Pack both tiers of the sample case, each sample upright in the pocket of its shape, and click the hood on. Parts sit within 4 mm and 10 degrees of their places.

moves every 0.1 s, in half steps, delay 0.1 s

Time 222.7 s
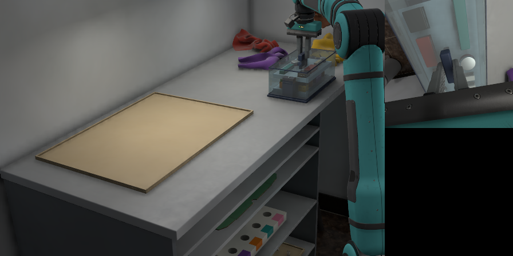C524 R593651734500600500417500556016

hold
hold
R502502500
R502500500
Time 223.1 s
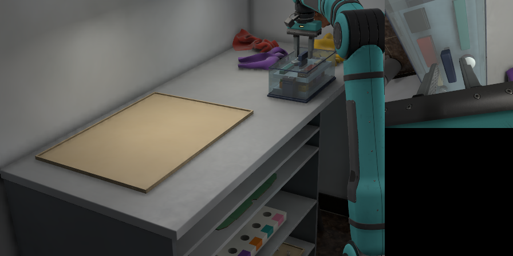C524 R593651734500600500417500556040

R502488498
R500474498
R500458496
R500446496
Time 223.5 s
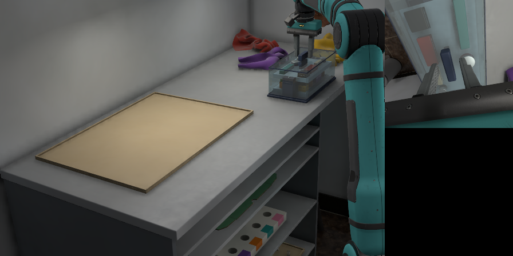C524 R593649734500600500417500556040

R502442496
R502446498
R502462498
hold
